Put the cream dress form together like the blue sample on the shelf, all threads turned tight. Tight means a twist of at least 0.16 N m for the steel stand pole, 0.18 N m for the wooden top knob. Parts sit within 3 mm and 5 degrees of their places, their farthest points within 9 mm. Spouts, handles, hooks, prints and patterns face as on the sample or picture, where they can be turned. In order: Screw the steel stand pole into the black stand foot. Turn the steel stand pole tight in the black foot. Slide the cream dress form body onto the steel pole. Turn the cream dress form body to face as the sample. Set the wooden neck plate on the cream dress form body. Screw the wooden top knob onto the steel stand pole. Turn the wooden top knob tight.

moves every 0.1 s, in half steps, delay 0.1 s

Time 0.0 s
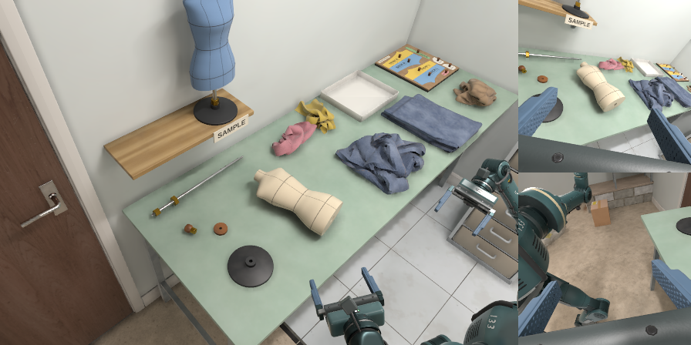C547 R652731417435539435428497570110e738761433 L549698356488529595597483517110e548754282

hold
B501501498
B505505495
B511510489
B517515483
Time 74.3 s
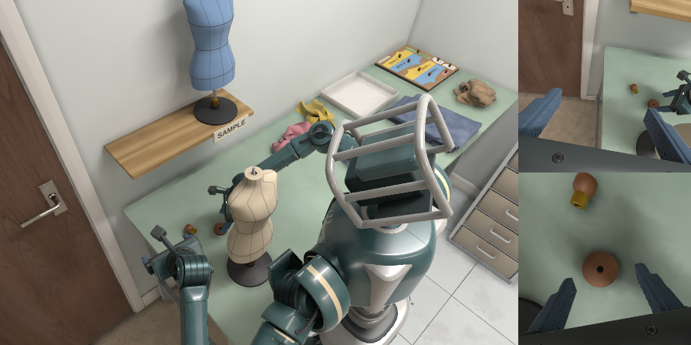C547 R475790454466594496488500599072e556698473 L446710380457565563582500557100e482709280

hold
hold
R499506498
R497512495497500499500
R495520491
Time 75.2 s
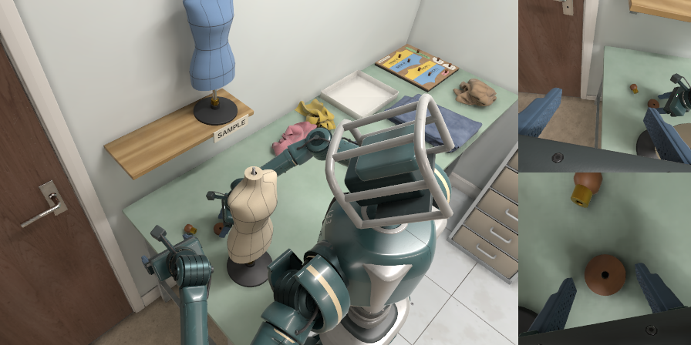C547 R474796452466594495488501599072e554703470 L446710380457565563582500557100e482709280

R495512499
R497506499
hold
hold
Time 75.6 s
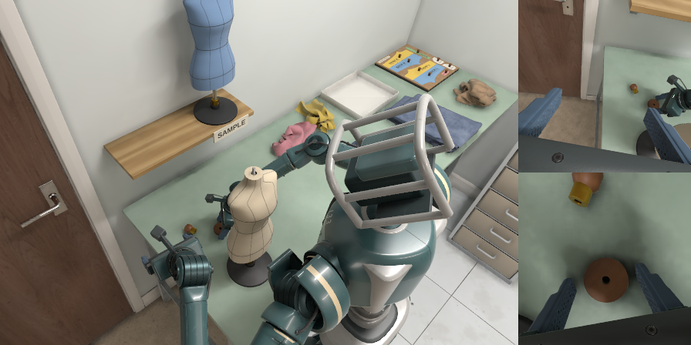C547 R473798452466594495488501599072e553705469 L446710380457564563582500557100e482709280

R500500500498500501473
hold
R503500501500500500500
R502500499
hold
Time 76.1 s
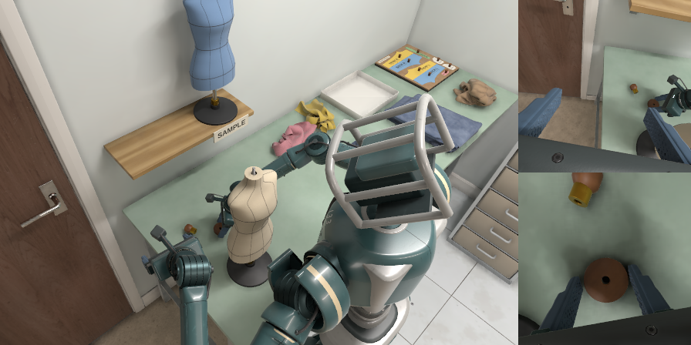C547 R473798452466594494488502599052e554706469 L446710380457565563582500557100e482709280

hold
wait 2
R498490501
R500476500
R502456503
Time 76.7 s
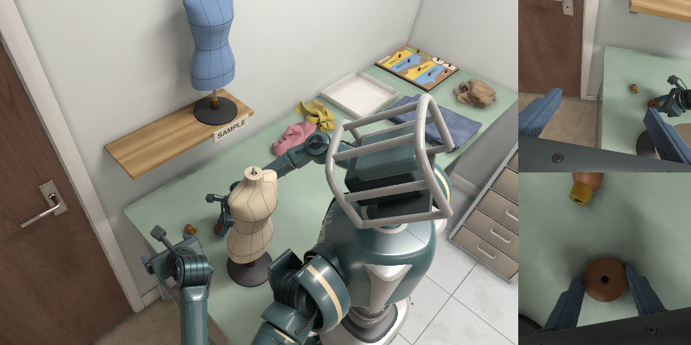C547 R473798452466594495488501599051e554705469 L446710380457565563582500557100e482709280

R503438505500498500500
R505418513500496500500
R509404520499494498500
R514396529499492498500
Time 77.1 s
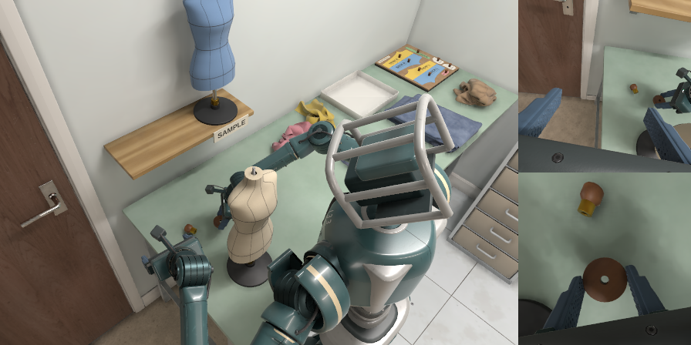C547 R473785453466594495486501599051e556696473 L446710380457564563582500557100e482709280

R517392534500492500500e536432530
R519390537500490500500
R521388536499488498500
R522388534499488498500
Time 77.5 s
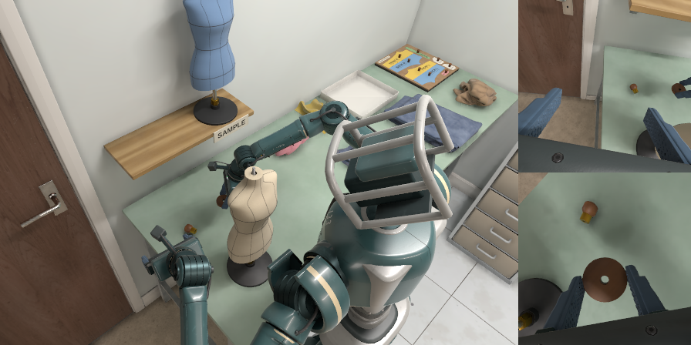C547 R477760461466594492479501598051e566680481 L446710380457564563582500557100e482709280

R523388531499490498500
R522386526500490500500
R524384521500488500500
R526384513500488500500
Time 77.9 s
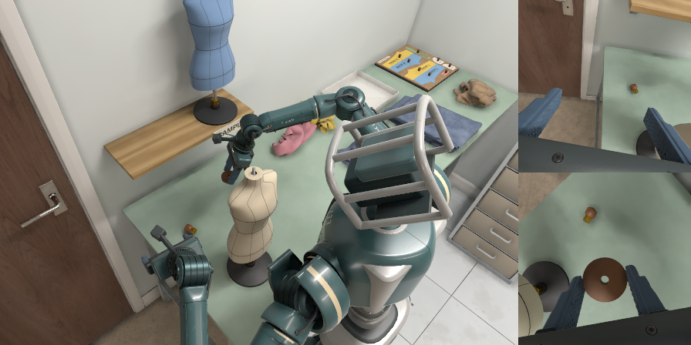C547 R481739467467594490473501596051e573672484 L446710380457564563582500557100e482709280

R529386506499490498500e531448498
R531388494500490500500
R531388482500488500500
R533394465502488499500
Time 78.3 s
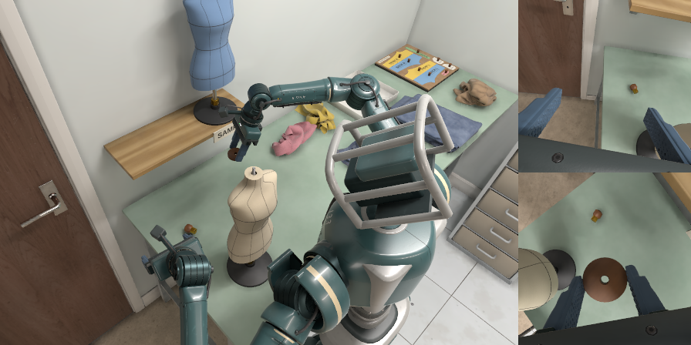C547 R487714469468594487465501594051e580662484 L446710380457564563582500557100e482709280

R533400453500490500500
R535408438500490500500
R536416426499488498500
R534424415500488500500e511454475
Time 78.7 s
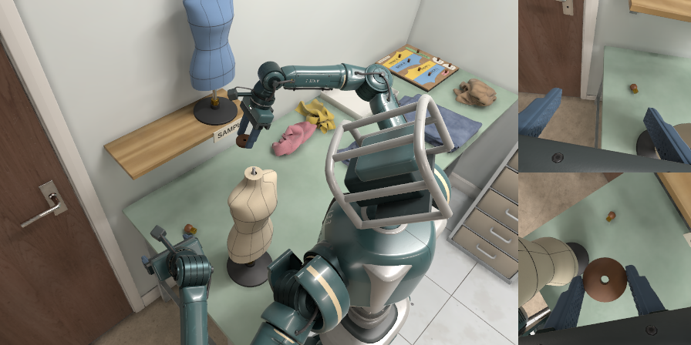C547 R496690458469594485457500590051e586650480 L446710380457565563582500557100e482709280

R533434406500488500500e509456472
R534440399500490500500e506458471
R532446400500490500500e501462469
R528456409498490501500e499468470
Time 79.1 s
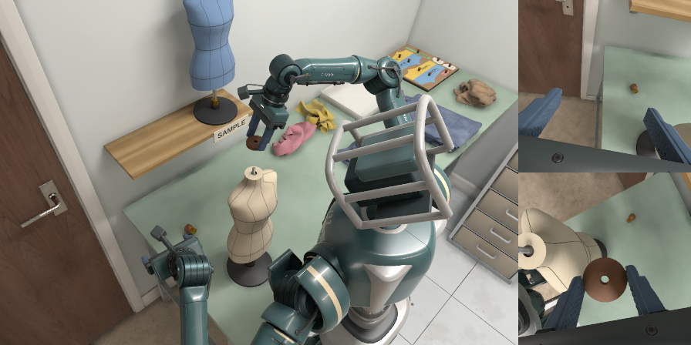C547 R502678440471594484450500587051e587643476 L446710380457565563582500557100e482709280

R524466421497492499500
R515476443499494498500
R510484462500496500500
R506492483
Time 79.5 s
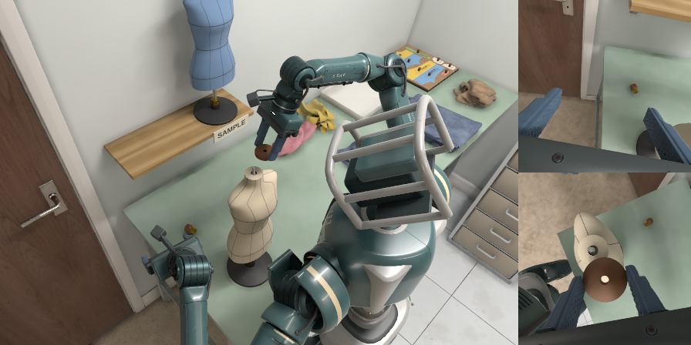C547 R507670423472594482445500583051e586637469 L446710380457564563582500557100e482709280

hold
hold
R498500501
hold
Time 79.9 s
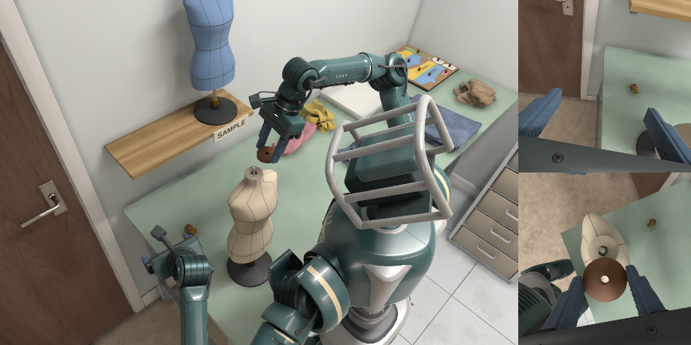C547 R508669422472594481445500583051e587636469 L446710380457564563582500557100e482709280

hold
R494504497
R489506493
R480512486
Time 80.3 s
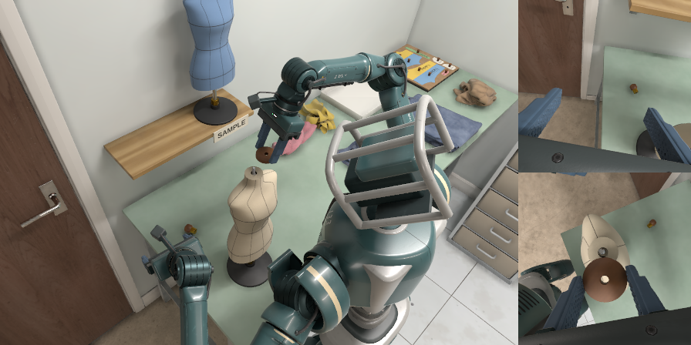C547 R507670421472594481445500583051e585637469 L446710380457564563582500557100e482709280

R476514482
R473516481502500499500
R474516483
R480516486
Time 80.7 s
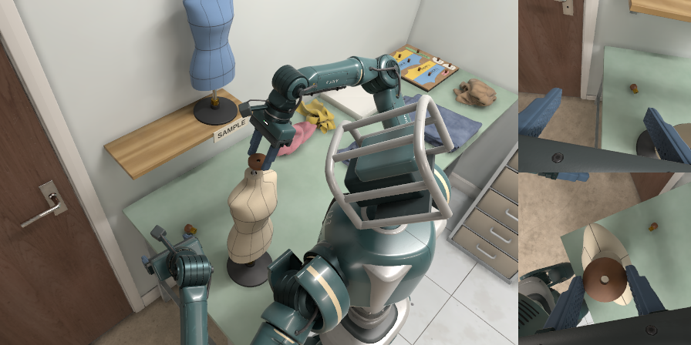C547 R502672417472594482445500583051e581637467 L446710380457565563582500557100e482709280

R489514493
R496514498
R499516498
R500520500
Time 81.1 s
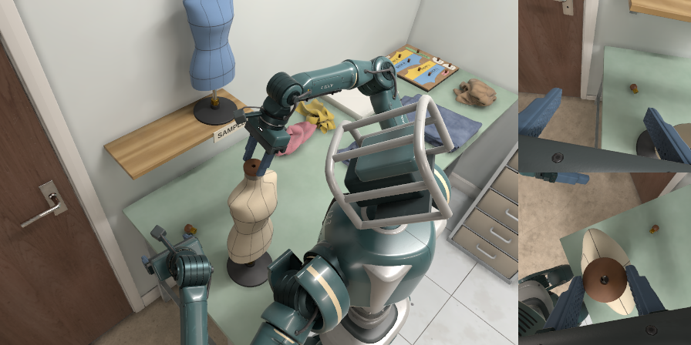C547 R500675416472594482445499583051e578637466 L446710380457565563582500557100e482709280

R500524500
R499520498
R501518497
R499512498
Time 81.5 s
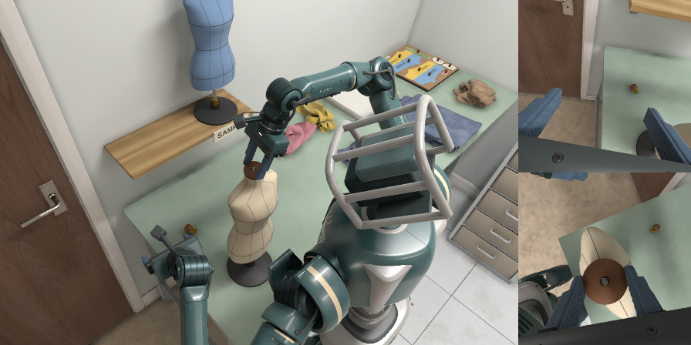C547 R500679416472594482445500583048e578638467 L446710380457565563582500557100e482709280

R499508498
hold
hold
hold
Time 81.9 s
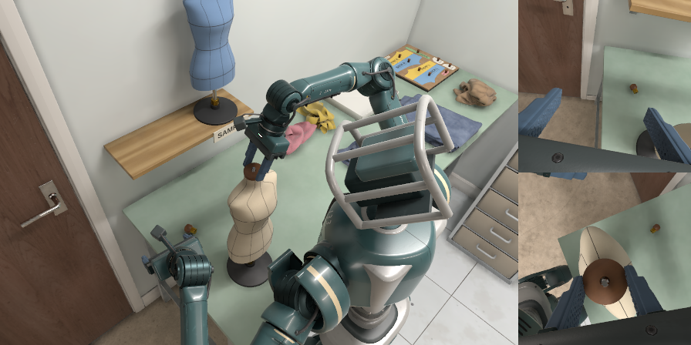C547 R500680416472594482445500583048e578639467 L446710380457564563582500557100e482709280

R500500500500500500500
hold
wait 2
R499500498500500500518
hold
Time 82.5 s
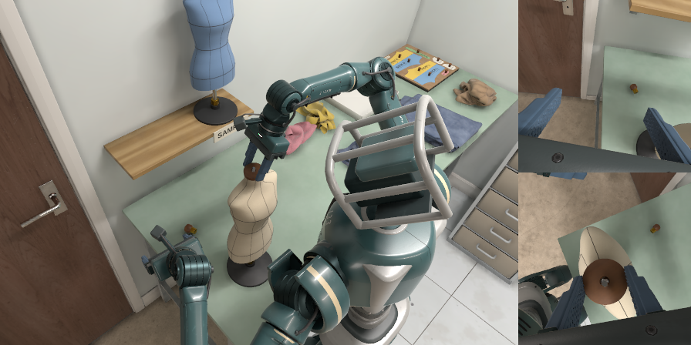C547 R500680416472594482445499583048e578639467 L446710380457565563582500557100e482709280

hold
hold
hold
hold
R503492501 L501504509499498498500
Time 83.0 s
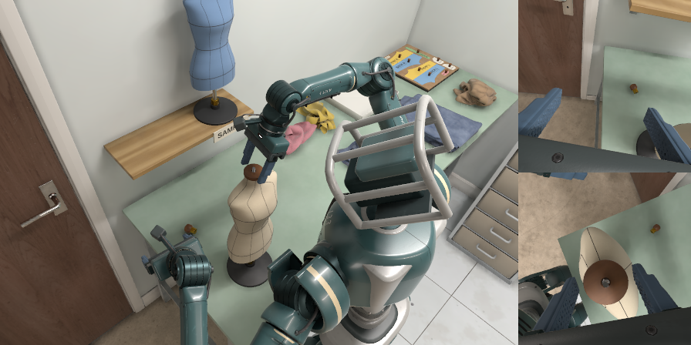C547 R500680416472594482445499583066e578639467 L446710380457564563582500557100e482709280

R506482503 L500508521498498497460
R513468511500502500500 L499512538496496493460
R520458518500504500534 L499518554492494491460
R535458533503510501500 L499524570491492489462
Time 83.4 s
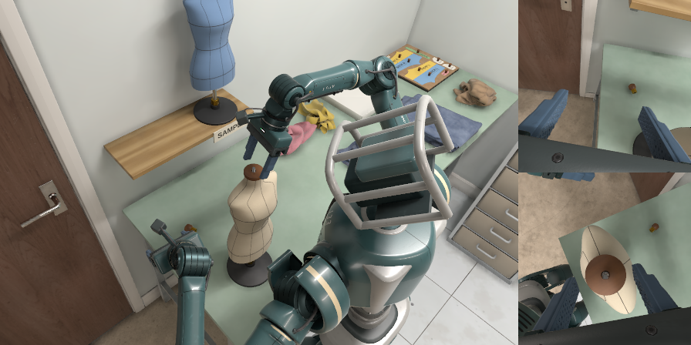C547 R502675417471594482445499584066e580638467 L446712386458567561581498559082e477704282

R549468548504518502500 L500530579490490487500
R564486567506526506500 L501534581490488487500
R572502581507532508500e602500533 L502536582490488487500
R579512588506536510500 L501538581489490485500
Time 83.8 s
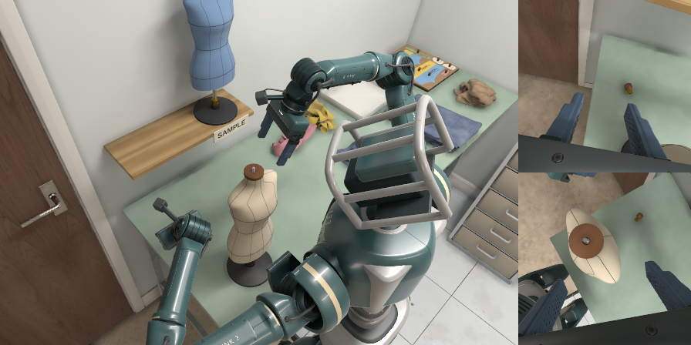C547 R515670431465593492462494592100e598636473 L446720404461576551575495566048e460679302

R582516589506538510500 L500540579489490485500e464432609
R582520589506538510500 L500546576490488487500
R580520590504536511500 L501550573490488487500
R580522590505536513500 L502556571490488487500
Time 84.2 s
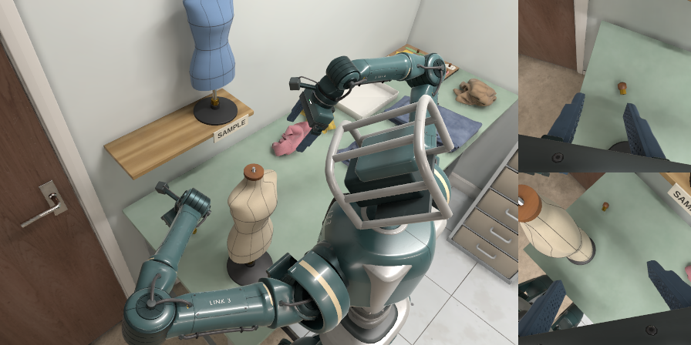C547 R530674448458591504485489598100e616640478 L446728419464583543570493571048e454670320

R581526587504536514500e607558509 L502558566490488487500
R580530585504536514500e606568503 L500564560490488487500
R578534586503536517500e599582500 L500570556488488488500
R575542586503534517500e595596496 L501576550488488488500
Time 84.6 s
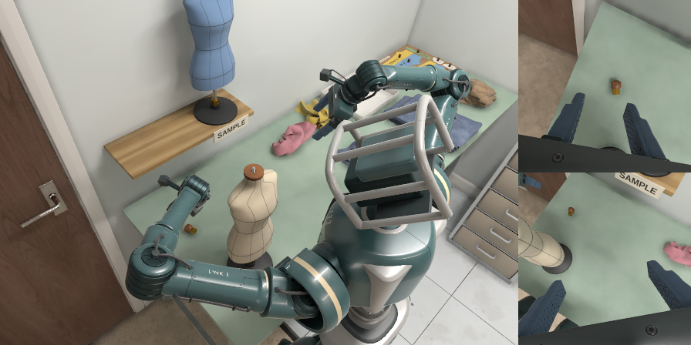C547 R549680469450584521517486598100e644658480 L446743434470590531561493579048e452670347

R576548583502534520500e589606485 L501578546488488488500
R574554580502534520500 L500580539489488490500
R569560575500532521500 L501580537489488490500
R565570571499532522500 L503584533488488491500
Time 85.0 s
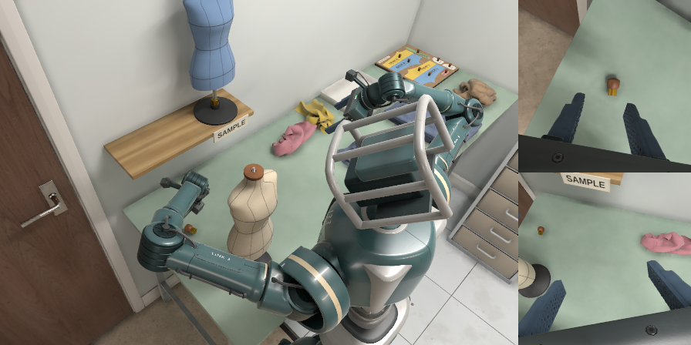C547 R562689484445577533539489592100e658676478 L446758442475594522554495584048e452675360

R560576567500530523500 L502586531488488491500
R551572556500528521500 L501584525491488492500
R542562545501524518500e534588436 L499580522492490493500e523552551
R527544531501516513500 L496570516494494494500e521546541
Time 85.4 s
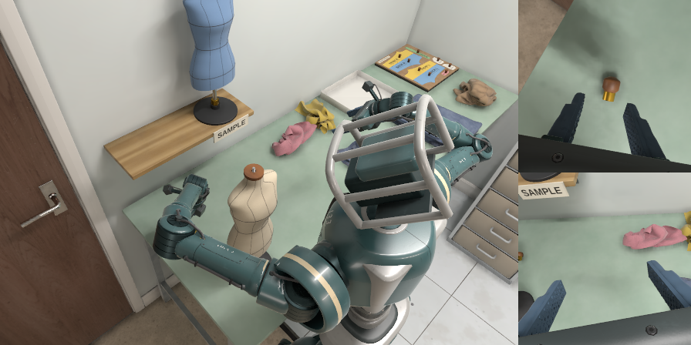C547 R574704497441568544558497581100e671700465 L446776448480597512546498589048e456687373

R517530520501510509500 L495558512495496496500
R508516509 L494540506
R504504502 L495526503
hold
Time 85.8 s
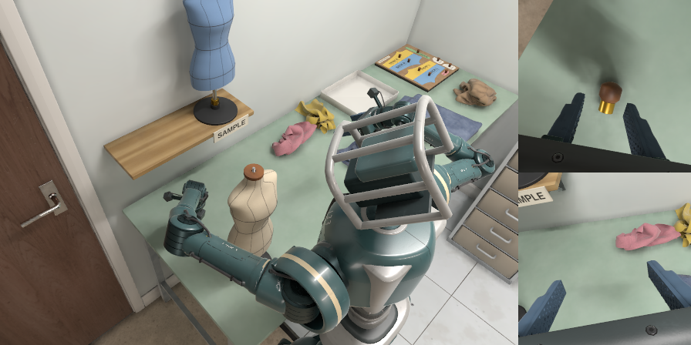C547 R577710501441564548563500578100e675710457 L445788450482598509544500590048e460697381

hold
L500500500
hold
L500502500
L499506503
L497512506
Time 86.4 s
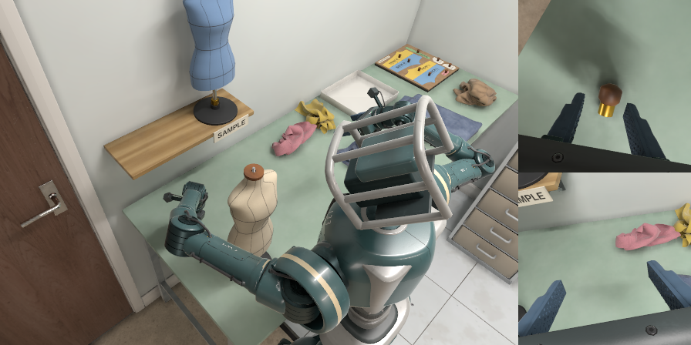C547 R577710501441564548563500578100e675710457 L445788451482598509544500590048e460697381

L496522509
L497528511
L496530509501500502500
L495528507
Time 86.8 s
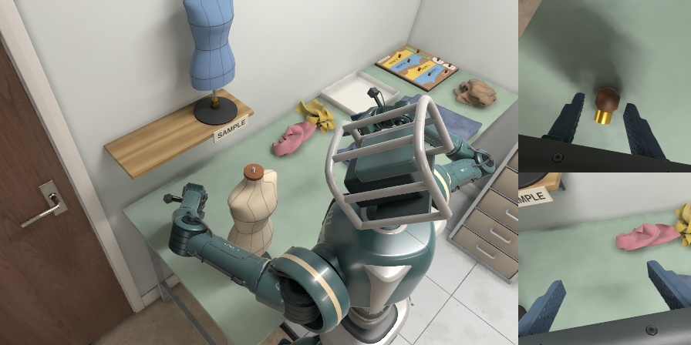C547 R577710501441564548563500578100e675710457 L445792452482598509544500590048e462701383

L496522505
L497512502
L498506501
hold
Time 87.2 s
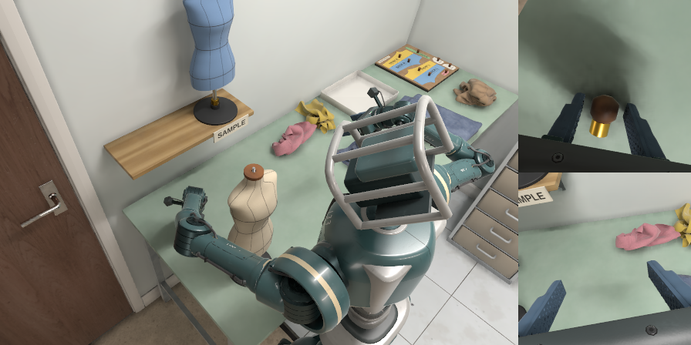C547 R577710501441564548563500578100e675710457 L444797453481598509544500590048e464705385

hold
L500500500500500500460
L500500500500500500460
L500500500500500500460
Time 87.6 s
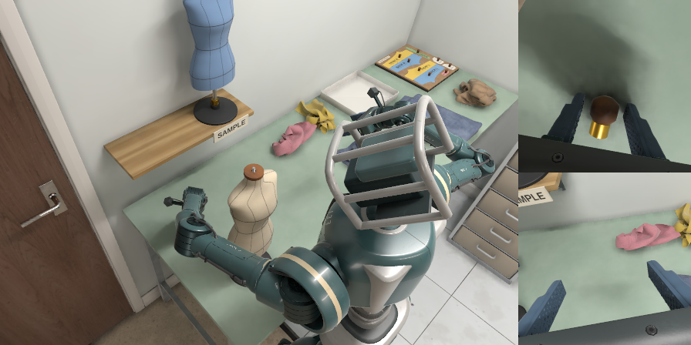C547 R577710501441564548563500578100e675710457 L444797453481598509544500590041e464705385

L500500500500500500463
hold
hold
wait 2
L500490500
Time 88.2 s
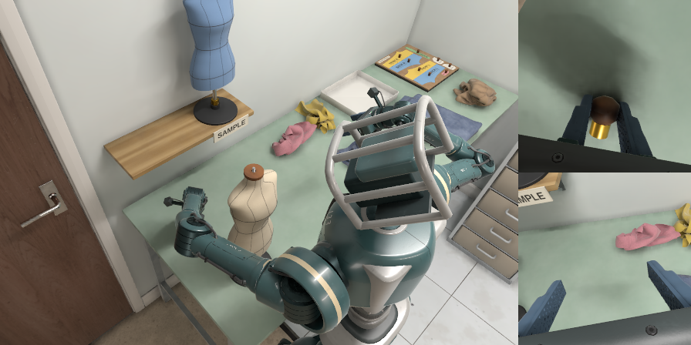C547 R577710501441564548563500578100e675710457 L444797453481598509544500590030e464705385

L501476497500502500500
L500460496501504497500
L500448488500506496500
L502440471498516489500
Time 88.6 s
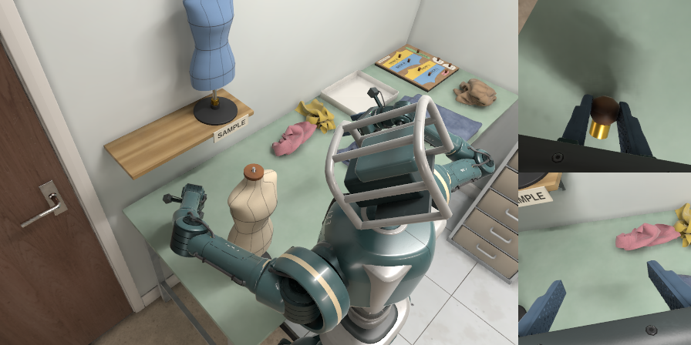C547 R577710501441564548563500578100e675710457 L444791453482598510546499589030e462701383

L502438452498528480500
L504442431497542471500
L505448414499552466500
L510448406503560461500
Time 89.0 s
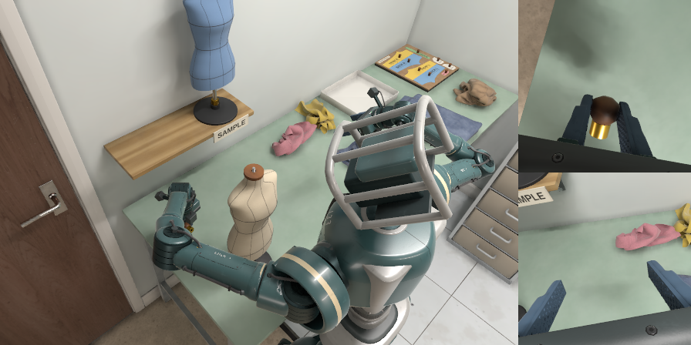C547 R577710501441564548563500578100e675710457 L444779441500599510565492576030e455694370

L515442406506562459500
L520432412513562458500
L525422420517562458500
L531412434521560457500
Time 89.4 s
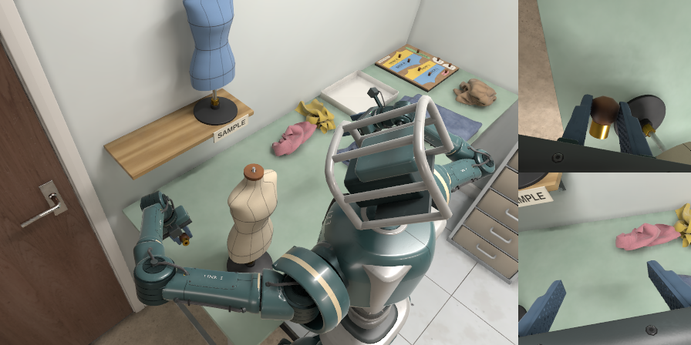C547 R577710501441564548563500578100e675710457 L449763420536593510586463535030e449692345

L536402447524558458500e498488457
L540396461530554457500e499488470
L544392472535552457500
L546390483538550457500
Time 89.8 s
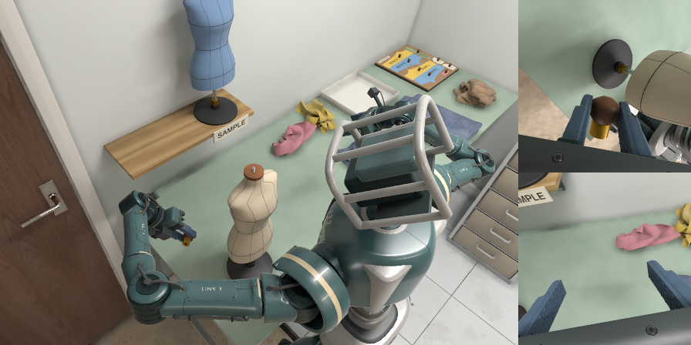C547 R577710501441564548563500578100e675709457 L456745412561578509579439496030e449690339

L546386492542546457500
L547386498544540456500
L548388502547536457500
L548388507551532456500e500504512
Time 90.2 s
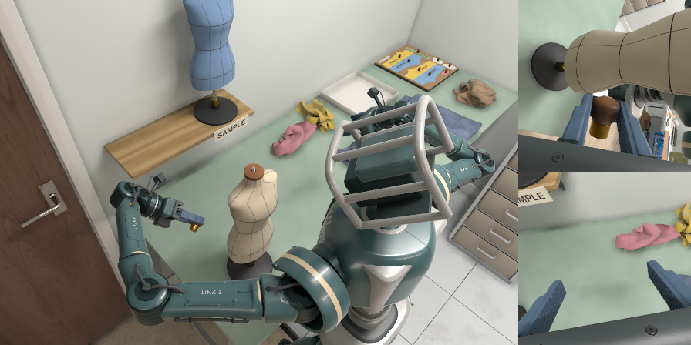C547 R577710501441564548563500578100e675709457 L467718410586550505545428448030e449691338

L547386510553528455500e498502517
L546386512554524454500e500504516
L546386512554520454500
L546386515557514455500
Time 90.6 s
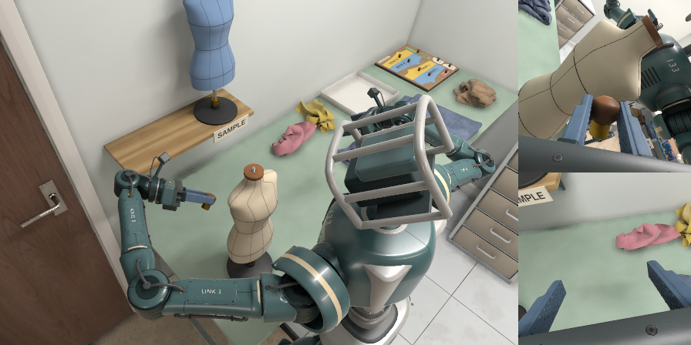C547 R577710501441564548563500578100e675709457 L477694413598519502512446416030e449692342

L544388516557510455500
L544392516554504454500
L547400514551500456500e501514518
L553418511542498464500e502512511
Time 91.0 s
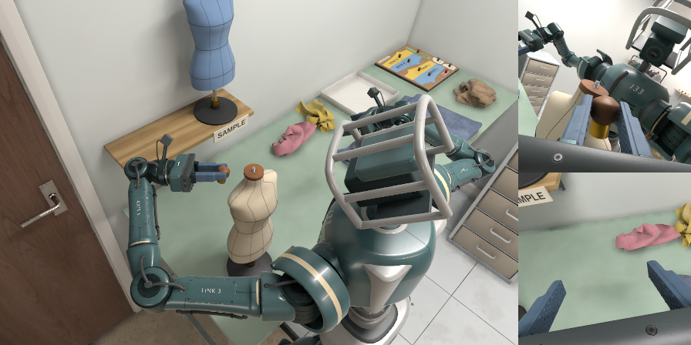C547 R577710501441564548563500578100e675709457 L485674415600491499497479402030e449695345

L561440509531498473500e502512511
L560466504519498484500e501510502
L556484500509498492500
L541496499
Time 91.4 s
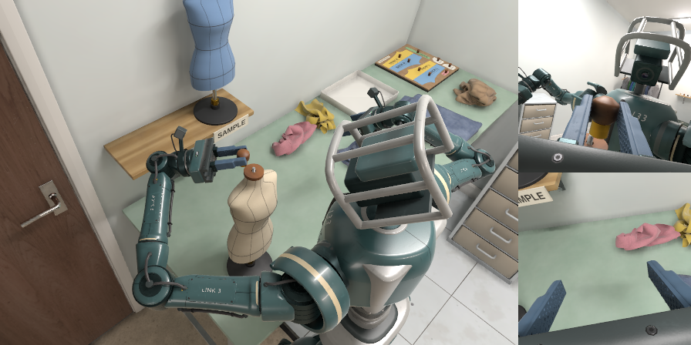C547 R577710501441564548563500578100e675709457 L497662417597475496496500400030e449697347

L528500500
L514502501
hold
hold
